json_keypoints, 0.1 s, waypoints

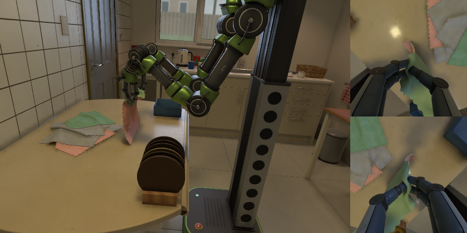R 573 -100 1019, 1 0 -100, -78 -63 -1, 0, tips 0 -9 146, 12 5 147, -12 5 147. L 573 99 1018, 1 0 -100, 78 -62 1, 0, tips 0 7 143, 12 -8 145, -12 -8 145. Base. Camera 305 1119 1342, 3 -93 -36, -100 -6 6
{"right": {"points": [572.2, -99.8, 1138.6, 580.7, -93.2, 1018.7, 565.1, -105.8, 1018.6], "thumb": [0.0, -9.1, 145.6], "index": [11.5, 5.4, 146.7], "middle": [-11.5, 5.4, 147.0]}, "left": {"points": [572.6, 98.9, 1137.8, 581.1, 92.3, 1017.8, 565.5, 104.7, 1017.7], "thumb": [0.0, 6.8, 143.3], "index": [11.5, -7.8, 145.0], "middle": [-11.5, -7.6, 145.2]}, "base": [0.0, 0.0, 0.000]}

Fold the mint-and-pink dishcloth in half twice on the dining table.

{"right": {"points": [488.1, -100.3, 1178.4, 496.4, -93.9, 1058.4, 480.5, -106.1, 1058.4], "thumb": [0.0, 13.6, 133.2], "index": [11.5, -11.2, 138.1], "middle": [-11.5, -11.4, 138.3]}, "left": {"points": [488.1, 97.5, 1178.0, 495.8, 91.9, 1058.0, 479.9, 104.0, 1058.1], "thumb": [0.0, 0.3, 139.6], "index": [11.5, -1.9, 142.5], "middle": [-11.5, -2.3, 142.8]}, "base": [0.6, 0.0, 0.000]}
